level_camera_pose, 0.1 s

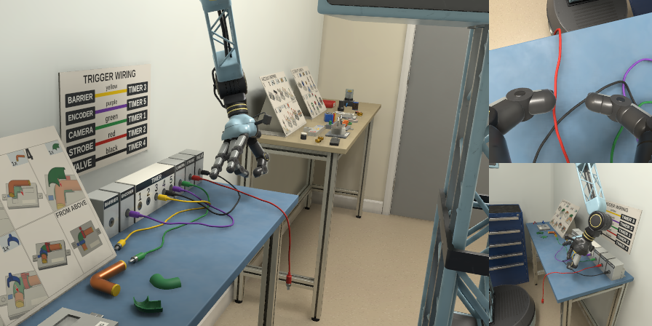R 45 407 1425, 27 87 -41, -63 -17 -76, 32, tips 0 -29 157, 30 125 156, 0 27 160, -30 125 157. Camera 1350, 2 25 97, 100 -6 0
R511602606527587459437483424032t500500500i500500500m500500500r500500500

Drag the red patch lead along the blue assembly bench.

R514607606526587458436483425024t500505500m500496500r500500499
